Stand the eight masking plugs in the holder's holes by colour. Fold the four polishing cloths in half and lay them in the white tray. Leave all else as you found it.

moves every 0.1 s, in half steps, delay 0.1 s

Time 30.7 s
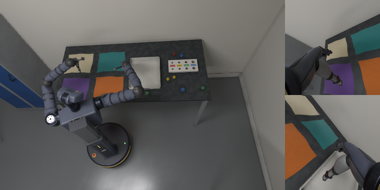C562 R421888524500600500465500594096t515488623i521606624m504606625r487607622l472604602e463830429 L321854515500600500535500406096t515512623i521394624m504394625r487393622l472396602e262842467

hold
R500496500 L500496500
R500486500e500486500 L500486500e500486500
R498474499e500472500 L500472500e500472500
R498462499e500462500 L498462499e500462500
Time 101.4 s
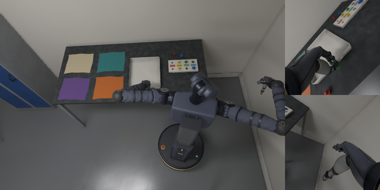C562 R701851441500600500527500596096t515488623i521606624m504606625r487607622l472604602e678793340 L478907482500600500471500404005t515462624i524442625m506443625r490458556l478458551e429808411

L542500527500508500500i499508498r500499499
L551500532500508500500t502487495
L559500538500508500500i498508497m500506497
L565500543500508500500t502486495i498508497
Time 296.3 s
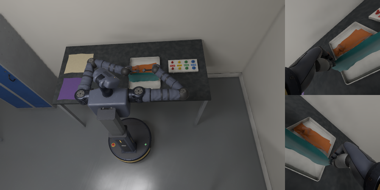C562 R494886509500600500501500600000t513539625i517551625m507545563r490543556l478542551e546834423 L438886509500600500498500400000t516451624i517438625m507455563r490457556l478458551e360836508

hold
hold
hold
hold
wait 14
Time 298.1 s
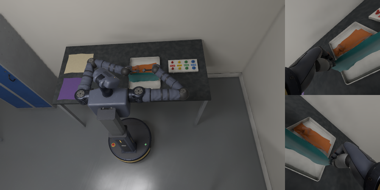C562 R494886509500600500501500600000t513539625i517551625m507545563r490543556l478542551e546834423 L438886509500600500498500400000t516451624i517438625m507455563r490457556l478458551e360836508

hold
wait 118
R499502492499500502500 L499504492
R500506482497500500500 L500508482497500500500
R499510473496500499500 L499510473494500501500
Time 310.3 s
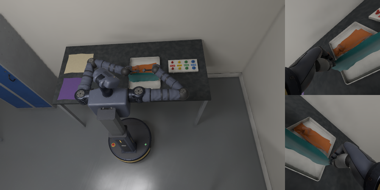C562 R494887507500600499501501600000t513539625i517551625m507545563r490543556l478542551e546834421 L438887507500600499498499400000t516451624i517438625m507455563r490457556l478458551e360837508

R499514470494500501500 L500512469494500501500
R499516473494500501500 L499516473494500501500
R499516479494500501500 L499516479494500501500
R499516489494500501500 L500518487494500501500
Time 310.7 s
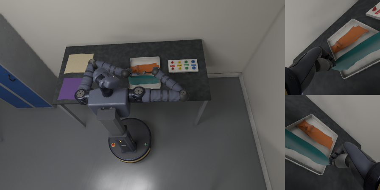C562 R494890502500600496501504600000t513539625i517551625m507545563r490543556l478542551e546833418 L438890501500600495498495400000t516451624i517438625m507455563r490457556l478458551e362840507

R499518494496500499500 L499518494
R500520500 L499520502
R499520502 L499520502
R500520503 L499520502
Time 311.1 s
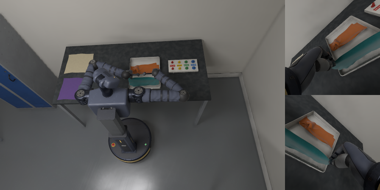C562 R494894501500600493501507600000t513539625i517551625m507545563r490543556l478542551e546834419 L438894500499600493498493400000t516451624i517438625m507455563r490457556l478458551e362842507

R499520504 L499520504
R498520509 L500520510
R500520513 L500520513
R500520516 L500520516
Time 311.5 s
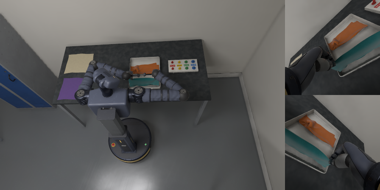C562 R494899502500600493501507600000t513539625i517551625m507545563r490543556l478542551e546834422 L438898502499600493498493400000t516451624i517438625m507455563r490457556l478458551e361845507

R500518518 L500520518e490516500
R501518521 L499518523e490528497
R501518524 L499516523e490526497
R501518524 L499518523e491516498
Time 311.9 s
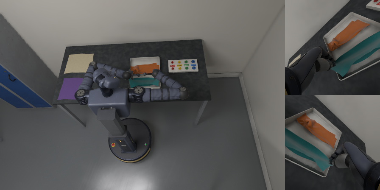C562 R494903507500600493501507600000t513539625i517551625m507545563r490543556l478542551e546835427 L438903507499600493498493400000t516451624i517438625m507455563r490457556l478458551e359849506

R499518523 L499520523e493508499
R499518520 L499520520e496508499
R500518518 L500518518e496508499
R500518518503500500500 L500518518501500498500e496506499
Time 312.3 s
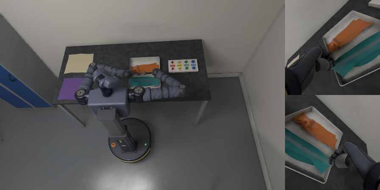C562 R494907512500600493501507600000t513539625i517551625m507545563r490543556l478542551e546837432 L438907511499600493498493400000t516451624i517438625m507455562r490457556l478458551e358851506

R499518520 L499518520
R500518518 L499518520503500500500
R500518518503500500500 L499518520
R499518520 L500518518
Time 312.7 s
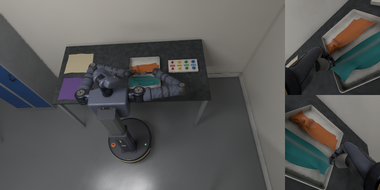C562 R494911516500600494501506600000t513539625i517551625m507545563r490543556l478542551e545838436 L438911515500600495498495400000t516451624i517438625m507455562r490457556l478458551e358853506

R500518518 L500518518503500500500
R500518518 L499518520
R502518520503500500500 L500518518
R500518518 L500518518
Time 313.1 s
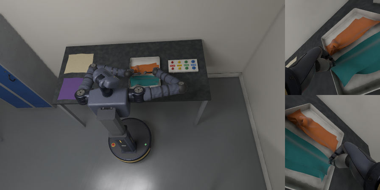C562 R494915520500600495501505600000t513539625i517551625m507545563r490543556l478542551e544840441 L438915520500600496498496400000t516451624i517438625m507455562r490457556l478458551e357854505

R499518517 L499518517503500500500
R499516517503500500500 L499518517
R499516517 L499516517503500500500
R502516517503502500500 L500516516
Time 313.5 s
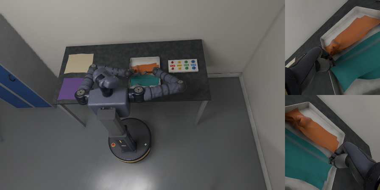C562 R494919524500600497501503600000t513539625i517551625m507545563r490543556l478542551e544842444 L438919524500600497498497400000t516451624i517438625m507455562r490457556l478458551e357856505

R502518517 L502516517503500500500
R500518516503500500500 L500516516e503500500
R499516514 L500516516503500500500
R500514513503500500500 L500514516
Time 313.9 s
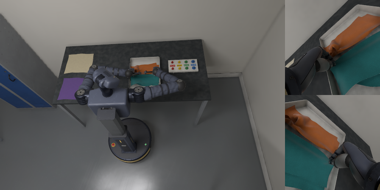C562 R494923528500600499501501600000t513539625i517551625m507545563r490543556l478542551e542843448 L438923527500600499498499400000t516451624i517439625m507455562r490457556l478458551e358857505

R501512514e496500515 L500514513503500500500
R500512513 L500512513
R500510513 L501512511e499518494
R501512511 L500512510e498526493
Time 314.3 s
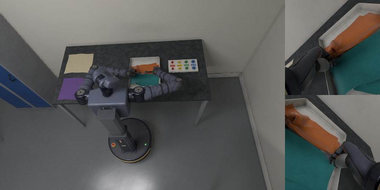C562 R494926531500600500501500600000t513539625i517551625m507545563r490543556l478542551e541844451 L438926531500600500498500400000t516451624i517439625m507455562r490457556l478458551e359859504

R500510510 L500510510e495522493
R499506507 L499508507
R501504506 L499504504
hold
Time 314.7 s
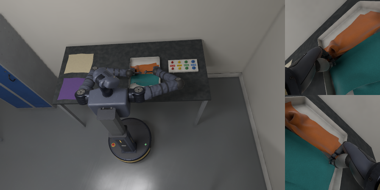C562 R494928533500600500501500600000t513539625i517551625m507545563r490543556l478542551e541845452 L438928532500600500498500400000t516451624i517439625m507455562r490457556l478458551e358862503

hold
L500500500
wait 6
R499494494 L498494496
R499488492 L499488492
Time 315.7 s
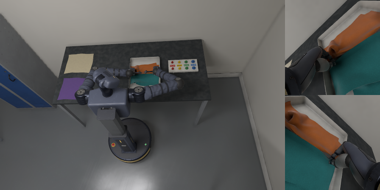C562 R494927533500600500501500600000t513539625i517551625m507545563r490543556l478542551e541845452 L438927532500600500498500400000t516451624i517439625m507455562r490457556l478458551e358862503

R499480486 L499482486
R498476483 L500476482
R498472483 L498472483
R500470484 L499470486
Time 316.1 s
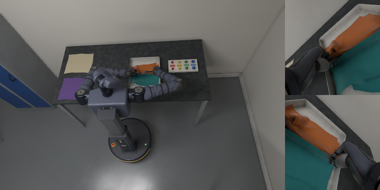C562 R494922529500600500502500600000t513539625i517551625m507545563r490543556l478542551e542843448 L438922528500600501498501400000t516451624i517439625m507455562r490457556l478458551e357861504

R500470487 L500470487
R500470490 L499470489
R498468493 L499468492
R499466494 L500466497e498480506
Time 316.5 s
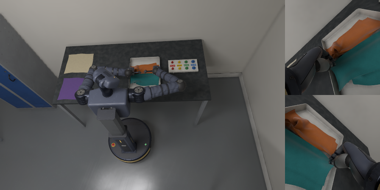C562 R494915527500600500502500600000t513539625i517551625m507545563r490543556l478542551e544841445 L438915526500600501498501400000t516451624i517439625m507455562r490457556l478458551e357858505

R499464494 L500464497e499474507
R500462497 L498462496
R500458497 L501460496
R500458497 L500458497
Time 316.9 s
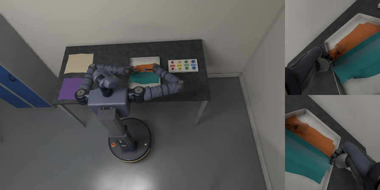C562 R494908526500600500502500600000t513539625i517551625m507545563r490543556l478542551e544839442 L438908526500600500498500400000t516451624i517439625m507455562r490457556l478458551e357853506

R500458497 L500458497
R500460497 L500458497
R500462500 L500460497
R499462502 L500462500
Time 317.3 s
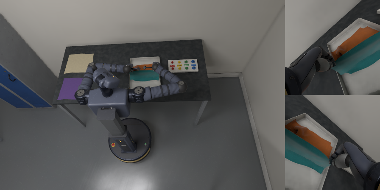C562 R494898526500600500502500600000t513539625i517551625m507545563r490543556l478542551e545837440 L438898525500600500498500400000t516451624i517439625m507455562r490457556l478458551e356849507

R499462504 L499464507e502474504
R500460510 L500462513
R500460518 L500460518
R500462526 L500462526
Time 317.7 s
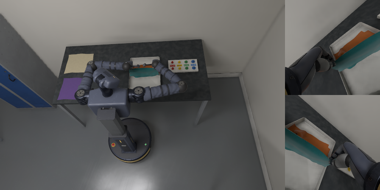C562 R494890528500600500502500600000t513539625i517551625m507545563r490543556l478542551e545836441 L438890528500600500498500400000t516451624i517439625m507455562r490457556l478458551e356844507

R500470531 L499468530
R500478531 L500478531
R500488531e494492526 L500488531
R500494531 L500496531
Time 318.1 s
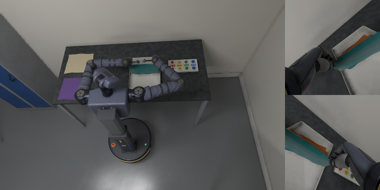C562 R494885536500600500501500600000t513539625i517551625m507545563r490543556l478542551e543835446 L438885535500600500498500400000t516451624i517439625m507455562r490457556l478458551e356841508

R500498531 L500500531
R500502534 L502502533
R501500537 L501500537
R501500537 L499500538
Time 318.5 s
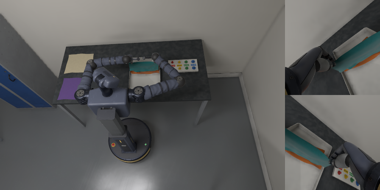C562 R495885544500600500502500600000t513539625i517551625m507545563r490543556l478542551e541835452 L438885543500600500498500400000t516451624i517439625m507455562r490457556l478458551e357841508

R501502540 L499500538
R500502541 L501502540
R500502541e486496533 L498504543e506504499
R501504543e487494531 L498504543e510498500
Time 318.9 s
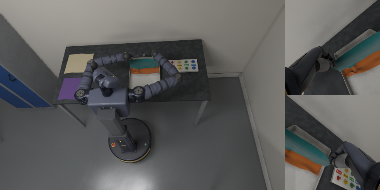C562 R495886553500600500501500600000t513539625i517551625m507545563r490543556l478542551e539835460 L438886552500600500498500400000t516451624i517439625m507455562r490457556l478458551e359841508

R502502535 L500502534e506494499
R499502523 L501500524
R500500510 L501500511
R500500503
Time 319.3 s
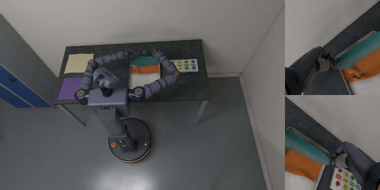C562 R495886557500600500501500600000t513539625i517551625m507545563r490543556l478542551e536835464 L439886557500600500498500400000t516451624i517439625m507455562r490457556l478458551e360840507

L498500499
hold
hold
hold
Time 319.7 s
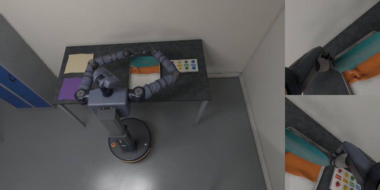C562 R495886557500600500501500600000t513539625i517551625m507545563r490543556l478542551e536835464 L438886557500600500498500400000t516451624i517439625m507455562r490457556l478458551e360840507

hold
hold
hold
hold
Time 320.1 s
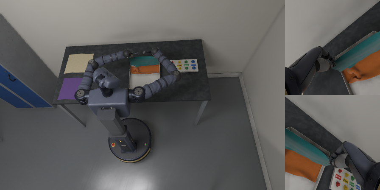C562 R495886557500600500501500600000t513539625i517551625m507545563r490543556l478542551e536835464 L438886556500600500498500400000t516451624i517439625m507455562r490457556l478458551e360840507

hold
hold
hold
hold
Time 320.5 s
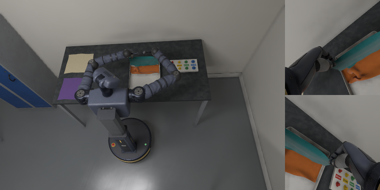C562 R495886557500600500501500600000t513539625i517551625m507545563r490543556l478542551e536835464 L438886557500600500498500400000t516451624i517439625m507455562r490457556l478458551e360840507

hold
hold
hold
hold
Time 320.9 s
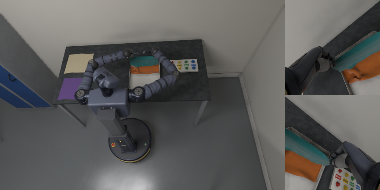C562 R495886557500600500501500600000t513539625i517551625m507545563r490543556l478542551e536835464 L438886557500600500498500400000t516451624i517439625m507455562r490457556l478458551e360840507

hold
hold
hold
hold
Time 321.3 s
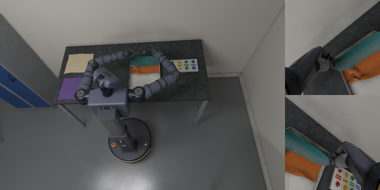C562 R495886557500600500501500600000t513539625i517551625m507545563r490543556l478542551e536835464 L438886557500600500498500400000t516451624i517439625m507455562r490457556l478458551e360840507

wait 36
R499504494 L499504494
R499510489 L499512489
R500518482 L498518483
R499520479 L498520480
R499520479 L499520479
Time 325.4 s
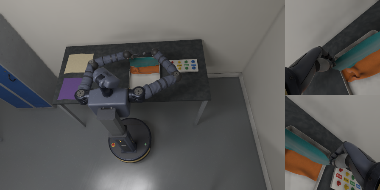C562 R495889554500600500502500600000t513539625i517551625m507545563r490543556l478542551e538836461 L438889554500600500498500400000t516451624i517439625m507455562r490457556l478458551e359843507

R499520479 L501520477
R498522477 L501520477
R499520479 L499520476
R501518477 L499520476
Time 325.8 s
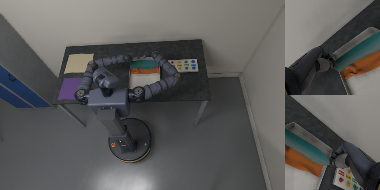C562 R494894549500600500501500600000t513539625i517551625m507545563r490543556l478542551e539838458 L438894548500600500498500400000t516451624i517438625m507455562r490457556l478458551e358845507

R499518476 L498518477
R499518476 L498518477
R501516477 L499518476
R499516476 L501516477
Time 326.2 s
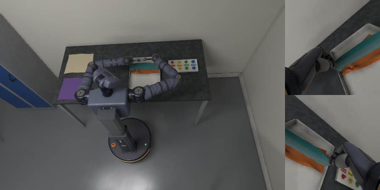C562 R495898544500600500502500600000t513539625i517551625m507545563r490543556l478542551e541838454 L438898543500600500498500400000t516451624i517439625m507455562r490457556l478458551e357848507

R499516476 L501516477e500502500
R499516476 L498516477
R498514475 L499512476
R499512476 L498512475
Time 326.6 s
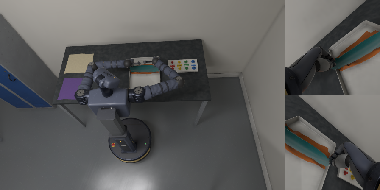C562 R494902539500600500501500600000t513539625i517551625m507545563r490543556l478542551e542839450 L438902538500600500498500400000t516451624i517438625m507455562r490457556l478458551e357849507

R499510476 L499512473
R499510476 L499510476
R499510476 L499510476
R499512476 L499510476
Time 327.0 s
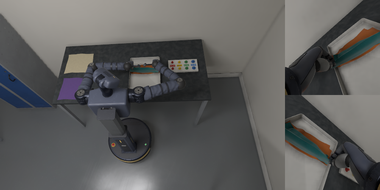C562 R494904534500600500502500600000t513539625i517551625m507545563r490543556l478542551e543839447 L438904534500600501498500400000t516451624i517438625m507455562r490457556l478458551e356852506

R499512476 L499512476
R499514476 L499514476
R499514476 L499516476
R501516477 L501516477
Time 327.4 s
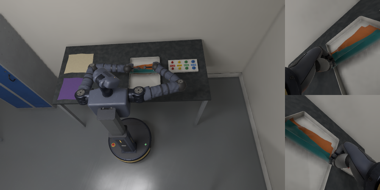C562 R494907529500600500502500600000t513539625i517551625m507545563r490543556l478542551e544839443 L438907528500600500498500400000t516451624i517438625m507455562r490457556l478458551e356854506

R501518477 L501518477
R499520479 L501520477
R499520479 L499520479e503508497
R499520479 L498520480e504504498
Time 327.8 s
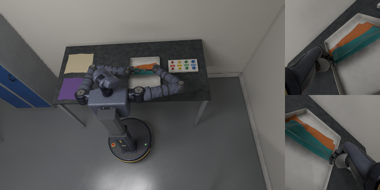C562 R494911524500600500502500600000t513539625i517551625m507545563r490543556l478542551e545839440 L438911523500600500498500400000t516451624i517439625m507455562r490457556l478458551e357857505

R499520479 L499520479
R499522479 L499520479
R499520479 L499520479
R498518480 L499520479
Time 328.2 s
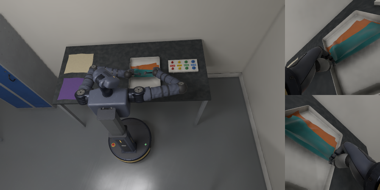C562 R494916519500600500502500600000t513539625i517551625m507545563r490543556l478542551e545840438 L438915519500600500498500400000t516451624i517439625m507455562r490457556l478458551e358859504

R499518479 L498518480
R499518479 L498518480
R498518480 L499518479
R498518480 L499518479
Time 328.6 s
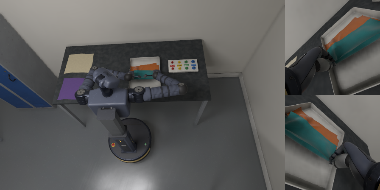C562 R494920515500600500502500600000t513539625i517551625m507545563r490543556l478542551e545840436 L438920514500600500498500400000t516451624i517439625m507455562r490457556l478458551e358862503

R500516482 L500516482
R500516482 L500516482
R500516482 L500516482e499522492
R500514482 L500514482e499528489
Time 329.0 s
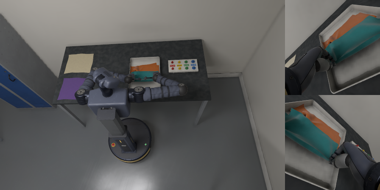C562 R494923511500600500501500600000t513539625i517551625m507545563r490543556l478542551e545840435 L438923510500600500498500400000t516451624i517439625m507455562r490457556l478458551e359866502

R500514482 L498514483e497528487
R498512483 L500512484e499526489
R499512486 L499512486e499524489
R500512487 L499512486e497526487
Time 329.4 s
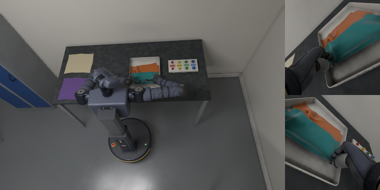C562 R494926507500600500501500600000t513539625i517551625m507545563r490543556l478542551e545840433 L438926506500600500498500400000t516451624i517439625m507455562r490457556l478458551e358872499

R500510487 L499510486e497524487
R499506489 L499508489
R499504492 L501504493
hold
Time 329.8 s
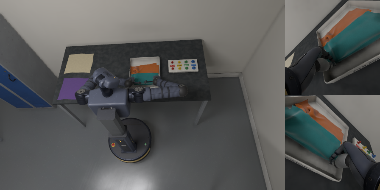C562 R494928505500600500502500600000t513539625i517551625m507545563r490543556l478542551e546840433 L438928504500600500498500400000t516451624i517439625m507455562r490457556l478458551e358875497

hold
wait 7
Rt505526489i504478489m500500501l500500501 Lt501483492i502520492m500500501r500500501
Rt504513494i502490495m500499504r500498504l501499503 Lt501496497i501512496m500500503r500501502l501501503
Rt503497498i499509500m500499506r500496506l501498507 Lt500512500i500502499m500503507r500502505l501503505
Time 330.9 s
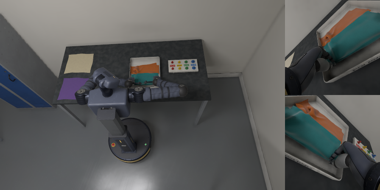C562 R494928505500600500502500600000t513539625i517552625m507544565r490542558l478541552e546840433 L438928504500600500498500400000t515453623i516439625m507455564r490458557l478459552e359875497

Rt502490499i498513500m500498508r500498509l500498505 Lt500518501i500497500m499502510r500502508l501502507
Rt503489500i498514500m500499507l500499503 Lt499519501r500501507
Rt501491501i499508500m500500505l500500502 Lt499512501l500500504
Rt500497500 Lt500504500m500499502r500500502
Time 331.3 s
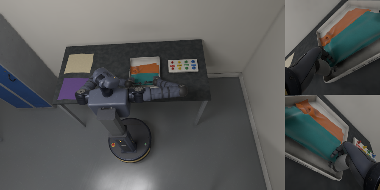C562 R494928505500600500502500600011t515529624i515565625m507543573r490541565l478539557e546840433 L438928504500600500498500400010t514472624i516436625m506457573r490460565l479461559e359875497

Rr500500501
Ri500499500l500500501 Lr500500501
hold
Rl501500501
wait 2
R500494500 L500494500
R500486500 L499486502
